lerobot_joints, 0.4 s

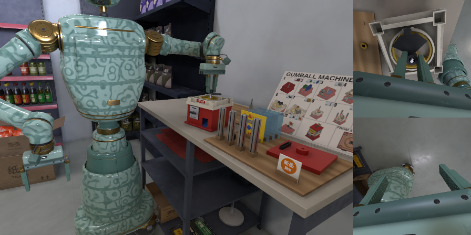R joints 33 54 -64 105 73 -85 74, 359 -293 706, 0 0 -100, 0 -100 0, 110. L joints 59 82 -48 121 125 -115 -115, 381 397 992, 3 0 -100, -18 -98 0, 21. Torso joints 323. Base. Camera 1113 -238 1143, -82 50 -29, 52 86 3
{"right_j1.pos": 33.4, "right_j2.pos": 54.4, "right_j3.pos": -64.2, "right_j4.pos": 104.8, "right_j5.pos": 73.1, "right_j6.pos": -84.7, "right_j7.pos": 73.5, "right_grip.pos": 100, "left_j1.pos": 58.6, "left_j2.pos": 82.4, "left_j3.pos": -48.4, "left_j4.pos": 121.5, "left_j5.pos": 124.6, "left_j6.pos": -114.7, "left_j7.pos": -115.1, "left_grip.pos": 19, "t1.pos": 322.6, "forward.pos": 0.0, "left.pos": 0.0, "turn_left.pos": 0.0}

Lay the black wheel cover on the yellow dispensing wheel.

{"right_j1.pos": 33.4, "right_j2.pos": 54.4, "right_j3.pos": -64.2, "right_j4.pos": 104.8, "right_j5.pos": 73.2, "right_j6.pos": -84.7, "right_j7.pos": 73.4, "right_grip.pos": 100, "left_j1.pos": 57.0, "left_j2.pos": 82.4, "left_j3.pos": -48.8, "left_j4.pos": 121.6, "left_j5.pos": 122.1, "left_j6.pos": -112.2, "left_j7.pos": -116.4, "left_grip.pos": 0, "t1.pos": 322.6, "forward.pos": 0.1, "left.pos": 0.0, "turn_left.pos": 0.0}
